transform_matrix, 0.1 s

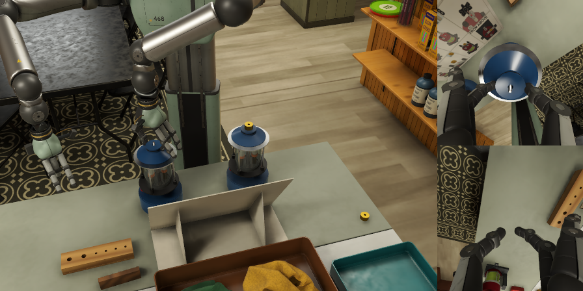R 532 -353 203, 0 0 -100, 75 66 0, 15, tips 0 -17 145, 23 96 135, 0 16 147, -23 103 129. L 446 -46 261, 2 0 -100, -37 -93 -1, 45, tips 0 33 145, 23 -87 141, 0 -30 147, -23 -78 145. Base. Camera 1528 268 1146, -77 -8 -63, -8 100 -2
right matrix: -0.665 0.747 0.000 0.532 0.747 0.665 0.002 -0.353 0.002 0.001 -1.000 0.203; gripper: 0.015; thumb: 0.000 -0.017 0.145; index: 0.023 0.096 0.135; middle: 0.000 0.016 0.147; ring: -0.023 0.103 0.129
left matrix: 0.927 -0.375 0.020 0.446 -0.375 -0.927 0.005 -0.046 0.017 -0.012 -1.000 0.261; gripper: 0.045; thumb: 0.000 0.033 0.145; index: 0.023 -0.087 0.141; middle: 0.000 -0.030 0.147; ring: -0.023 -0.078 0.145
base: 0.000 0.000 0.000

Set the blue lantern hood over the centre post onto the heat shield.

right matrix: -0.665 0.747 0.000 0.532 0.747 0.665 0.001 -0.353 0.000 0.001 -1.000 0.203; index: 0.023 0.100 0.132; ring: -0.023 0.102 0.129
left matrix: 0.927 -0.375 0.020 0.445 -0.375 -0.927 0.005 -0.046 0.017 -0.012 -1.000 0.261; gripper: 0.030; thumb: 0.000 0.028 0.144; index: 0.023 -0.088 0.141; middle: 0.000 -0.023 0.146
